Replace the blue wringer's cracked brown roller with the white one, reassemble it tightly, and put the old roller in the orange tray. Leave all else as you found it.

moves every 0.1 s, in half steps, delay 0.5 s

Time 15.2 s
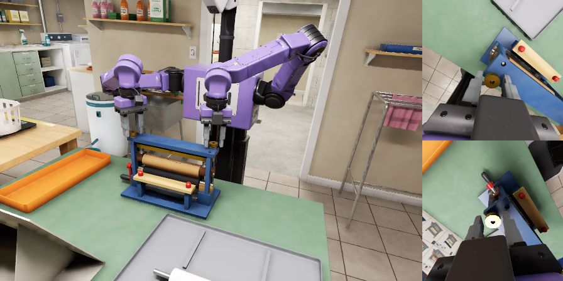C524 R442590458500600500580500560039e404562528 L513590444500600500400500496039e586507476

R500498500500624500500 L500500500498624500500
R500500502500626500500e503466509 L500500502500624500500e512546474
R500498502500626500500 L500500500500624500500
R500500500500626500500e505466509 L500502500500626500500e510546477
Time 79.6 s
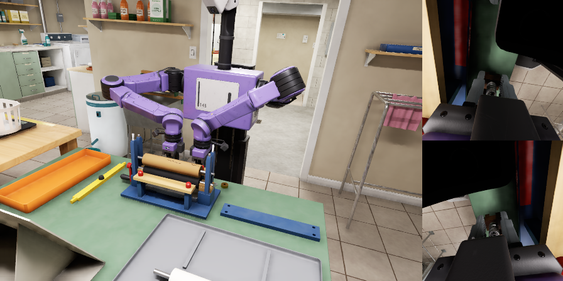C524 R473641489500600500469500405031e402567530 L503641479500600500532500595031e568538456

hold
hold
hold
hold
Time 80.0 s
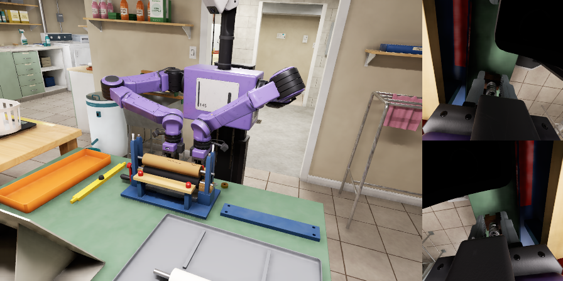C524 R473641489500600500468500405031e402567530 L503641479500600500532500595034e568538456

R500472500 L502474500
R500442500 L502444498
R501406496e497448504 L507410493500498500500e542452515
R501388492500500500512e500442502 L514392490500494500512e556448519
R503378482e506436499 L523384479500492500500e571448523
R505378470e513432492 L533386469500492500500e579454528
R507384453e523436483 L543392458500492498500e587464529
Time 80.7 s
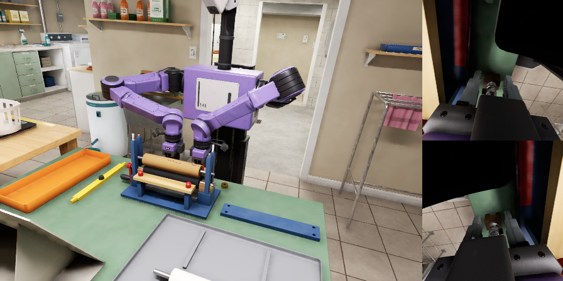C524 R473640489500600500469500405044e402567530 L503640479500600500532500595044e568537456

R510392437e533442473 L552398451500490498500
R511412415e543456458 L559406442500488498500
R513436399e551472447 L566414437500488500500
R516466385e558490438 L573422432500488498500
